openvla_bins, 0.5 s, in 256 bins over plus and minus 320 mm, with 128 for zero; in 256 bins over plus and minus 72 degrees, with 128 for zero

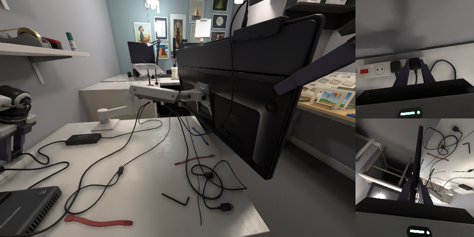R 247 -73 265, -12 27 96, -93 30 -20, 24. L -669 141 479, -46 82 32, -14 -43 89, 35. Base. Head 7 26. Camera 402, 0 -90 -44

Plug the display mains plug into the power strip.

128 128 128 128 128 128 0 128 131 130 128 128 128 1 128 128 128 128 128
